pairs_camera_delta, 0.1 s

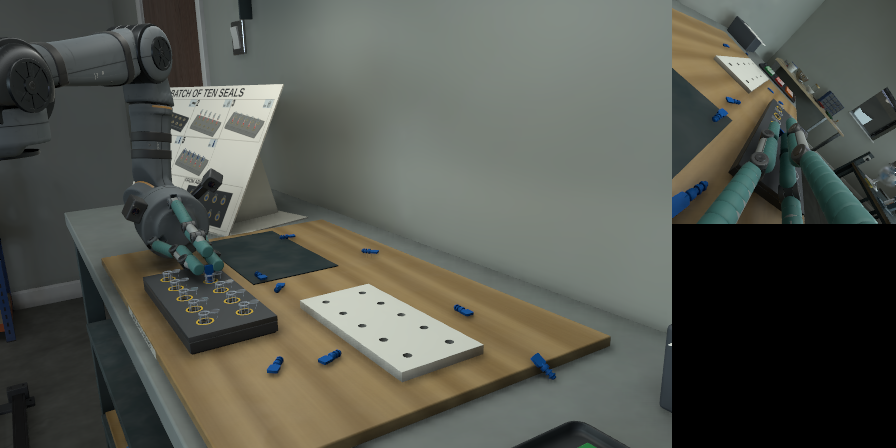R -165 45 737, 49 29 -82, 0 -94 -33, 13. Base. Camera 278, -4 -97 -25

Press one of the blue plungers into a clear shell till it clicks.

position x=+1 y=+0 z=-1 rotation rx=+1.3 ry=-0.5 rz=+1.3 grip=+10
